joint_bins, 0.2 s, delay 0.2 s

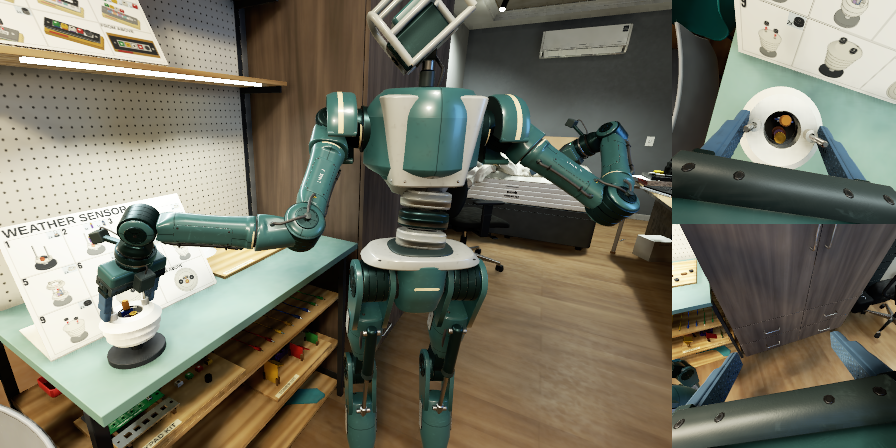R joints -42 41 78 114 113 -89 116, 265 -489 342, 70 48 -53, 66 -72 22, 110. L joints -50 10 106 76 -117 81 -44, -219 667 120, 22 36 -91, 85 -52 0, 83. Torso joints 490. Base. Camera -868 270 504, 95 -5 -31, -5 -100 1

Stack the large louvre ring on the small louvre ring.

128 128 128 128 128 128 128 255 128 128 128 128 128 128 128 226 128 128 128 128
